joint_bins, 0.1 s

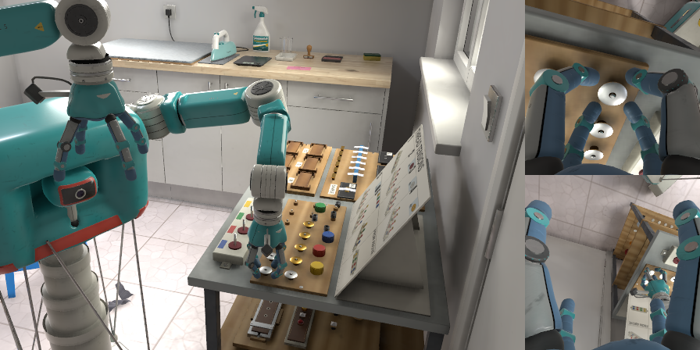R joints 142 42 -101 71 139 -99 -35, 438 -88 1156, 0 0 -100, 0 100 0, 126, tips 0 -73 123, 72 0 123, 0 72 123, -72 0 123. L joints 99 55 -96 91 -76 72 -41, 516 219 824, -1 0 -100, -8 -100 0, 38, tips 0 25 123, 25 0 123, 0 -25 123, -25 0 123. Torso joints 320. Base. Camera 1072 -431 1450, -60 68 -42, 75 67 2

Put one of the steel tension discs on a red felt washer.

128 128 128 128 128 128 128 255 128 128 128 128 128 128 128 128 128 128 128 128 128 128 128 128 128 128 128 54 128 128 128 128 128 128 128 128 128 128 128 128 128 128 128 128
